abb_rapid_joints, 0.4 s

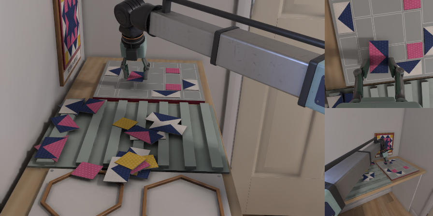R joints 3 94 203 191 -16 -83 -127, 942 -110 63, 18 -29 -94, -82 -57 2, 50. Torso joints 546. Base. Camera 141 730 510, 57 -70 -44, -76 -65 4
MoveAbsJ [3.0,94.1,202.9,191.4,-16.4,-82.6,-127.4], vmax, fine, tool0;
g_MoveTo 50.2;
Set_torso [546.2];
Set_base [0.0,0.0,0.0];

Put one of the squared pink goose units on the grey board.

MoveAbsJ [5.3,92.6,237.6,226.4,-15.3,-79.6,-134.0], vmax, fine, tool0;
g_MoveTo 46.3;
